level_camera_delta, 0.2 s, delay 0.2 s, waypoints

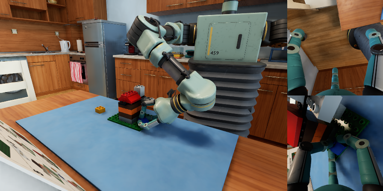R 1 270 538, -69 57 45, 46 82 -33, 20, tips 0 -13 142, 21 0 144, -21 0 144. L 528 41 289, 0 100 0, -94 0 34, 142, tips 0 82 147, 71 -41 147, -71 -41 147. Base. Camera 1050, 0 31 95, 100 0 0

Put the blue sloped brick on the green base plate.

R497497502501499499486t500501499i496500499m503500499 L500500499500500500500 B500500501
